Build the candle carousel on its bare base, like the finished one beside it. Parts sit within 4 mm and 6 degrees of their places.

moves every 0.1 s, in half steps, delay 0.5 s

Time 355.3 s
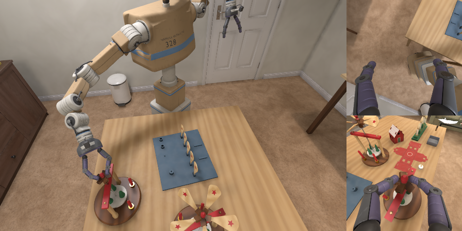C546 R425665333542559431415499447027t500478646i500521646e393619436 L592616543517594470417497444126t500575646i500426647e572537619

R499482541e477508535
R509488552500502500500t500502499i500497499
R531500563t500501500i500499500
R547512568498502501500t500503499i500496499
R559520570498502501500t500506499i500492498
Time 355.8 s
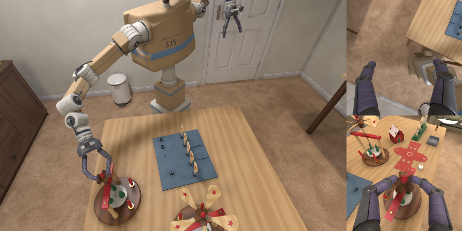C546 R425664334542559431415499447029t500477646i500523646e392619437 L592616543517594470417497444126t500575646i500426647e572537619

R563524570498504501500t500499501i500502501e502542549
R561524564i500503501
R556524558498502501500i500504502
R542516542
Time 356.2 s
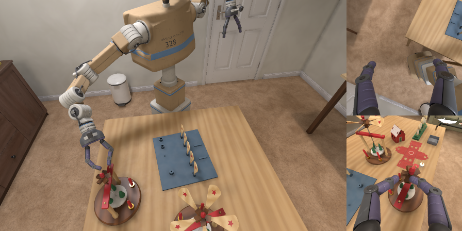C546 R427663344541559431414499448022t500481645i500519646e388623446 L592616543517594470417497444126t500575646i500426647e572537619

R529510530500502500500
R514502514
hold
R499496503
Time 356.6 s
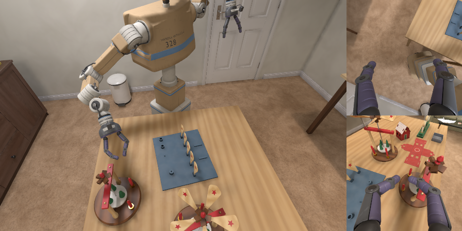C546 R440668358538559429413497451019t500482646i500517646e388633456 L592616543517594470417497444126t500575646i500426647e572537619

hold
B500501499
B504507495
B510519487
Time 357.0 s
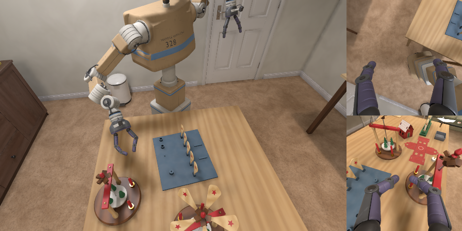C546 R446671364537559428412497452022t500480646i500519647e390637460 L592616543517594470417497444126t500575646i500426647e572537619

B517533479
R510494505 B522543472
B527550466
B528552465
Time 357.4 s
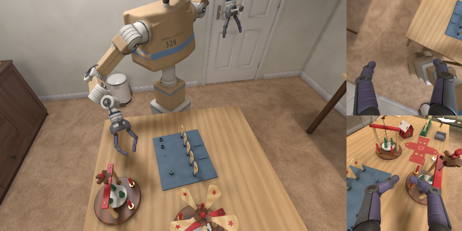C546 R446671364537559428412497452022t500480646i500519647e390637461 L592616543517594470417497444126t500575646i500426647e572537619

B527551466
B523544470
B518534476
B511521485
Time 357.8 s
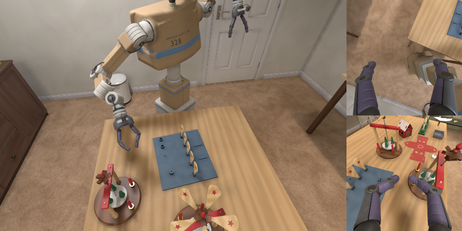C546 R449671371533559426410497457022t500480646i500519647e399637471 L604616542516594469414497449126t500575646i500426647e590538620

hold
hold
hold
hold
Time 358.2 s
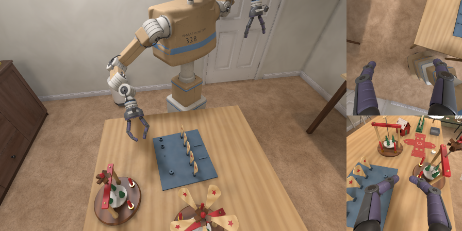C546 R457671383526559423406497466022t500480646i500519647e415637487 L628616538512594467410497457126t500575646i500426647e619537616

hold
hold
hold
hold
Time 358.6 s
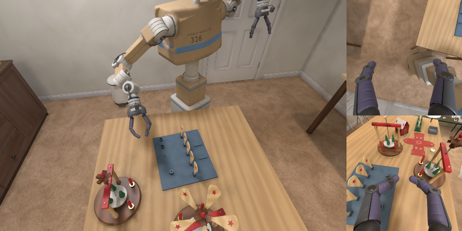C546 R458671386524559423405497469022t500480646i500519647e420637492 L633616536511594467409497460126t500575646i500426647e627537614

R520502507
R546506513498502501500
R573512523
R591520536499504503500
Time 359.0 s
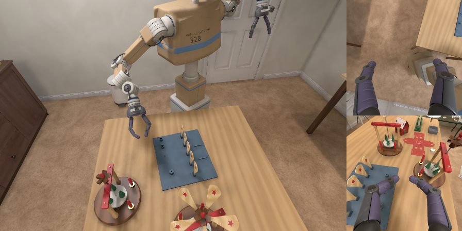C546 R458671386524559423405497469022t500480646i500519647e420637491 L633616536511594467409497460126t500575646i500426647e627537614

R593522548
R591524559498502501500e558554544
R585526570498502501500e571556567
R579528579
